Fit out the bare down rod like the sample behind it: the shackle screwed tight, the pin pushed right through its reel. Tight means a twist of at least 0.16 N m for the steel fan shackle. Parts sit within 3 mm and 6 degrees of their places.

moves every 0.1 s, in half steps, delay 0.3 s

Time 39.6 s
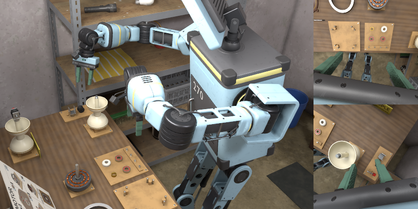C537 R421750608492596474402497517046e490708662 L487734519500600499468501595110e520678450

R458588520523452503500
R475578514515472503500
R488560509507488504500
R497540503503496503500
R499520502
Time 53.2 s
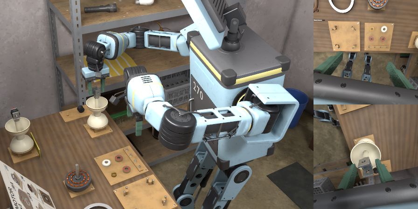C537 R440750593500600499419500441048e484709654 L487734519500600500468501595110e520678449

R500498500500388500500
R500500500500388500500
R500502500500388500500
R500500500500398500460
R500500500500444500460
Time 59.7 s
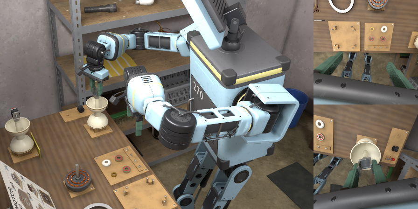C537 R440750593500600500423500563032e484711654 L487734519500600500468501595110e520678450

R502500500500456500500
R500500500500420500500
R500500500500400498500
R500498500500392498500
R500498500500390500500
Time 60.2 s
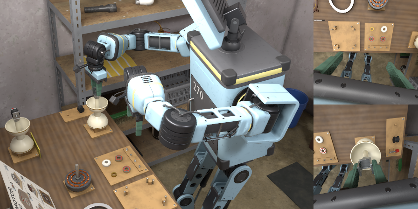C537 R440750593500600500431500572033e484712654 L487734519500600500468501595110e520678450

R500500500500388500500
R500500502500390500500
R500500502500390500500
R500500500500390500500
R500500498500390500500
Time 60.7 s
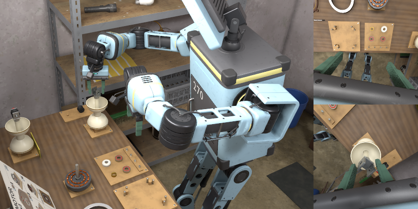C537 R440750593500600500402500478048e484710654 L487734519500600500468501595110e520678450

R500500500500388500500
R500500500502388500500
R500500500502388500500
R500500500500388500500
R500500500500390500500
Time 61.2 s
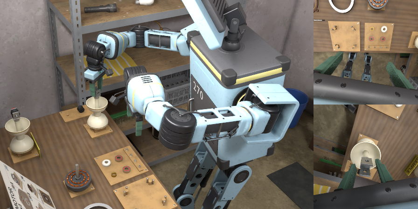C537 R440750593500600499469500405048e484708655 L487734519500600500468501595110e520678450

R500500500500398500460
R500500500500442500460
R500500500500496500460
R500500500500546500468
R500500500500580500500
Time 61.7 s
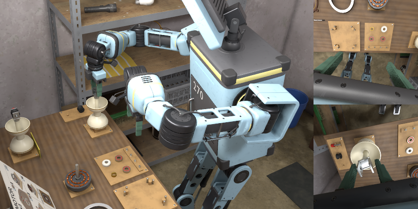C537 R440750593500600500561500421038e484707655 L487734519500600500468501595110e520678450

R500500500500598500500
R500500500500606500500
R500500500500610500500e498500500
R500500500500612500500
R500500500500610500500
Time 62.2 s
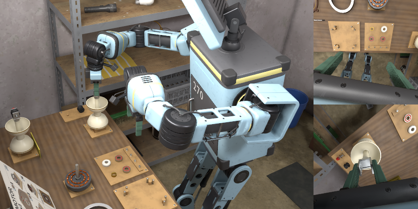C537 R440750593500600500506500400032e484708655 L487734519500600500468501595110e520678450

R500498500500612500500
R500498500500612500500
R500498500500610500500
R500498500500610500500
R502498500500612500500
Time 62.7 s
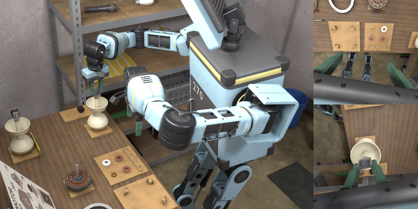C537 R440751593500600500416500445032e484709655 L487734519500600500468501595110e520678449

R502498500500612500500
R502498500500612500500
R500498500500610500500
R500498500500604500500
R500498500500566500500
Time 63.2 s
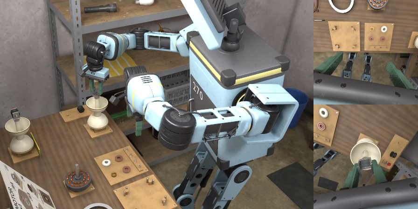C537 R440751593500600500411500545032e484711654 L487734519500600500468501595110e520678449

hold
hold
R502498500500500500500
hold
R500498500500498500516
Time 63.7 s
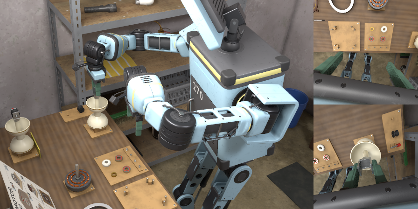C537 R440751593500600500452500588032e484712654 L487734519500600500468501595110e520678449

R500498500500492500500
R502500500500480500500
R502502500500452500500
R500500500500422500500
R498498500500402500500
R498500500500396500500
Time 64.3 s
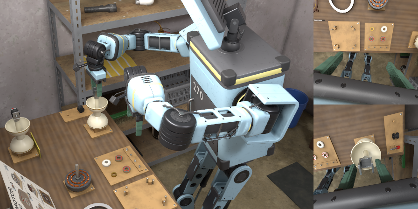C537 R440750593500600500442500581048e484712654 L487734519500600500468501595110e520678449

R500500500502392500500
R500500500502392500500
R500500500500390500500
R500500500500392498500
R500500500500392498500
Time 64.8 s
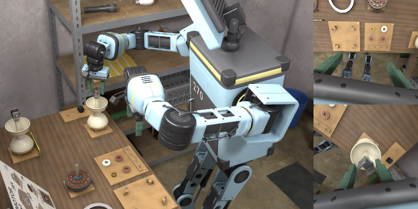C537 R440750593500600500400500501048e484710654 L487734519500600500468501595110e520678449

R500500500500392500500
R500500500500392500500
R500498500500390500500
R500500500500392500500
R500500500500392500500
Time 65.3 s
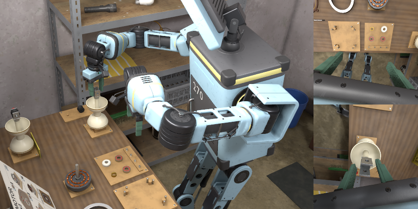C537 R440751593500600500447500415048e484709655 L487734519500600500468501595110e520678449

R500500500502392500500
R500500500502400500460
R500500500500444500460
R500500500500496500460
R500500500500546500467
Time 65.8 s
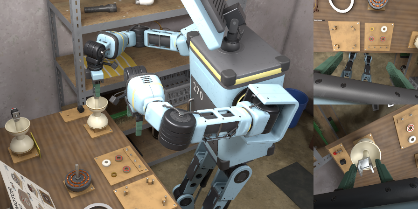C537 R440750593500600500544500410048e484707655 L487734519500600500468501595110e520678449

R500500500500580500500
R500500500500594500500e502498501
R500500500500600500500
R500500500500600500500
R500500500500600500500
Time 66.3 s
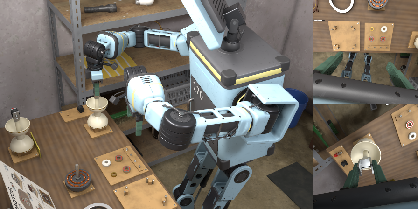C537 R440750593500600500519500402032e484707655 L487734519500600500468501595110e520678449

R500500500500602502500
R500500500500602502500
R500500500500600500500
R500500500500602500500
R500498500500600500500
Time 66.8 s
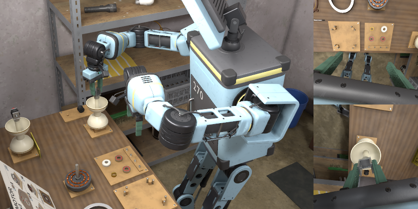C537 R440751593500600500432500427032e484708655 L487734519500600500468501595110e520678450

R500498500500600500500
R500498500500602500500
R502498500500600500500
R502498500500590500500
R502498500500578500500
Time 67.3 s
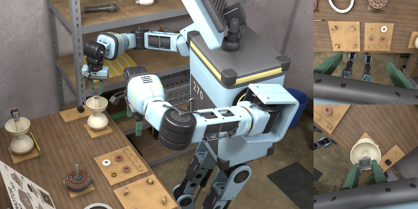C537 R440751593500600500401500513032e484710654 L487734519500600500468501595110e520678450

R500498500500562500500e498496500
R500498500500546500500
R500498500500534500500
R500498500500528500500
R500498500500522500500
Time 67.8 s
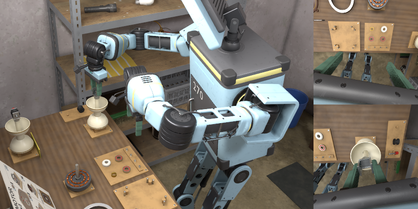C537 R440751593500600500434500576032e484711654 L487734519500600500468501595110e520678450

R502498500500516500500
hold
R500498500500504500500
hold
hold
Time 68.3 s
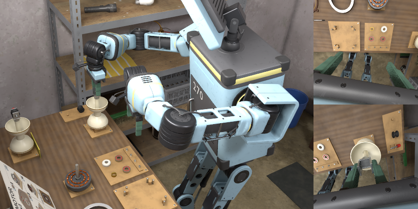C537 R440751593500600500451500587032e484711654 L487734519500600500468501595110e520678449

hold
hold
R502496500
hold
hold
R500496500500502500516
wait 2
R502502500
hold
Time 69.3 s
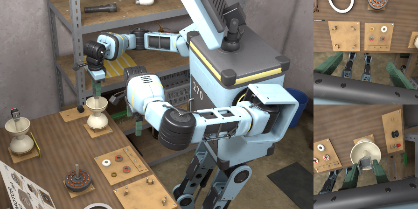C537 R440750593500600500451500587043e484711654 L487734519500600500468501595110e520678449

hold
R500500500
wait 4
R500502500
hold
hold
hold
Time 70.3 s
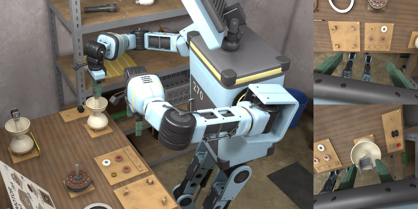C537 R440750593500600500452500588048e484711654 L487734519500600500468501595110e520678449

R500480500
R497460503500496500500e494478499
R487450515500484500500e495464503
R473450531502470500500e496454511
R455468552500450500500e502446516
R439492570500432498500e504454518
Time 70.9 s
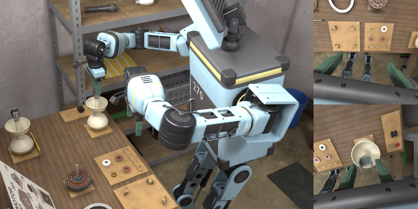C537 R439746593500600499451500587048e484709654 L487734519500600500468501595110e520678449

R437520573500420500500e507476513
R447560562502414500500
R453584552500412500500
R460608547500410500500
R461616544500410500500
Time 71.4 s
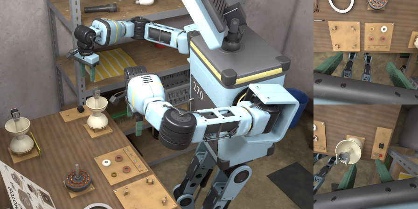C537 R427742608501600500414501552048e484698657 L487734519501600500468501595110e520678450

R463618544500410500500
R471610534500426500500
R482600521500452500500
R492580510500474502500
R499556502500488502500
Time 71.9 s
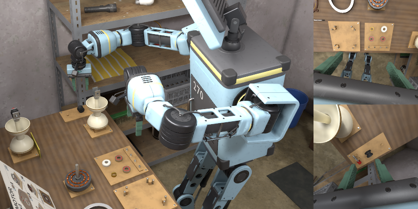C537 R415769621501600500404501471048e484706654 L487734519500600500468501595110e520678450

R500532500
hold
hold
R500502500
R500516500500498500500
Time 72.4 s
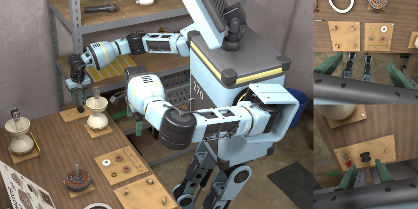C537 R413787625500600500414500449048e482714650 L487734519500600500468501595110e520678450

R501534498
R501546498500498500500
R501548498500498500500
R502538500
R502528500
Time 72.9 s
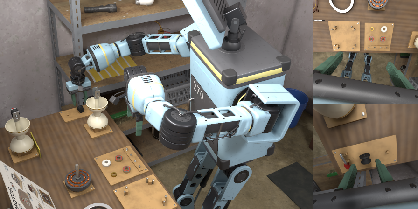C537 R413791625500600500414500448048e482715648 L487734519500600500468501595110e520678450

R500516500
hold
hold
hold
R500500500500500500460
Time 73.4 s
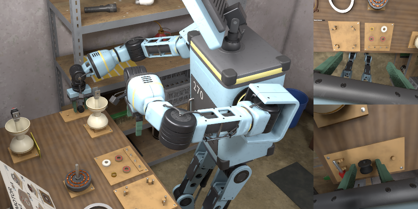C537 R413800624500600500415500447048e482719645 L487734519500600500468501595110e520678450

R500500500500500500460
R500500500500500500460
hold
R500488500
R500470500
R498444500
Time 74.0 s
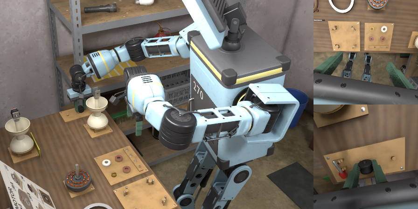C537 R413800624500600500415500447032e482719645 L487734519500600500468501595110e520678450

R500420498
R503396497
R505380495500502500500
R504372493
R504370493500502498500
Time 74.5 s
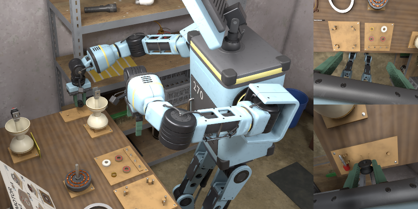C537 R413789624500600500415500447031e483714649 L487734519500600500468501595110e520678450

R508374490
R515384484
R527400469500502500500
R542424451
R556452435500502500500
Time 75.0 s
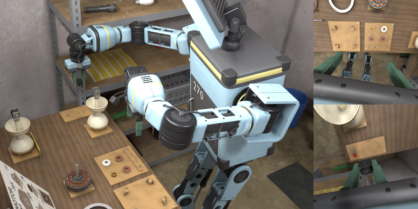C537 R415755622500600500414500448031e484702656 L487734519500600500468501595110e520678450

R569476420
R575492416500502498500
R568500422
R550506441
R527518467
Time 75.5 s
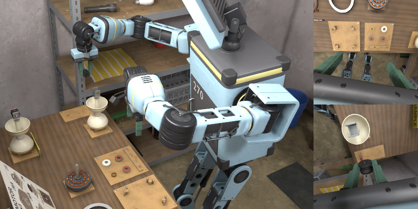C537 R428737608499600500414499450031e484697657 L487734519501600500468501595110e520678450

R511520487
hold
hold
hold
R503508495
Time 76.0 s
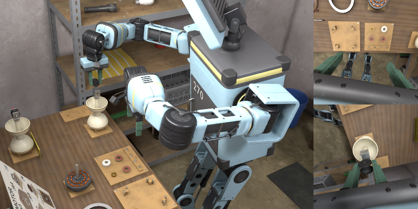C537 R439740595501600500413501450031e483699655 L487734519500600500468501595110e520678450

R504514491500502502500
R502516491
R501516496
R500518500
R500522502
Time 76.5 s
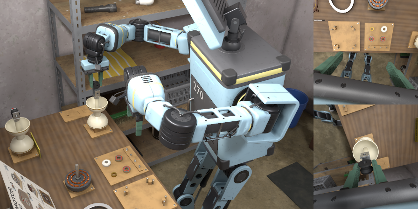C537 R440742593500600500413500451031e483700655 L487734519500600500468501595110e520678450

R500526500
R500528500
R500524500
R498518500
hold
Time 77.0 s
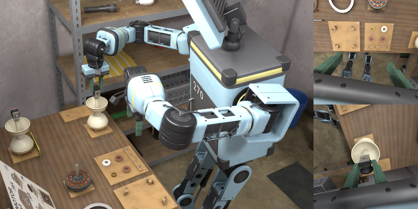C537 R440748593500600500413500451031e483702655 L487734519500600500468501595110e520678450

R500502500
hold
hold
R500502500500500500512
hold
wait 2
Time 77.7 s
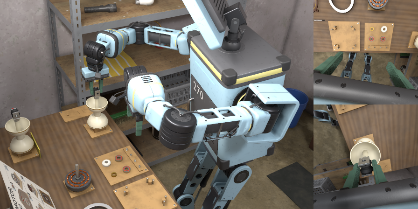C537 R439751593500600500413500451031e484703655 L487734519500600500468501595110e520678450

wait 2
R500482500
R500460502500500498489
R498436507
R494428516
R486448536500498500500
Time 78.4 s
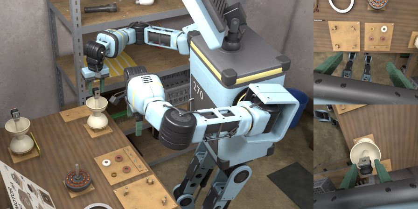C537 R439750593500600500413500451043e483703655 L487734519500600500468501595110e520678450

R480486556
R475538570500498500500
R473576576500498500500
R472594579500498500500
R472594579500498500500
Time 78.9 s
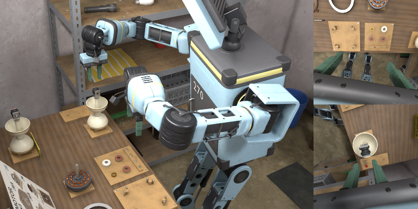C537 R437737601500600500413500450032e485698658 L487734519500600500468500595110e520678450

R473596578500498500500
R473596576500498500500e513514513
R474596574500498500500
R477592567500498502500
R483584549500498502500
